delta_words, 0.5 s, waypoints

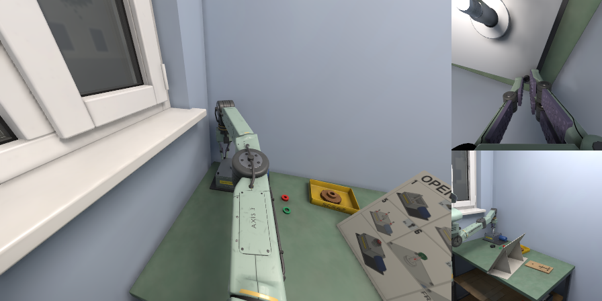R -7 435 683, -2 100 2, -100 -2 -9, 9. Base. Camera 537, 0 51 86, 100 0 0

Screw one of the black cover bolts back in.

R right 4 near 1 tipnear 1 cw 33 tipleft 1 close 2 B500500500
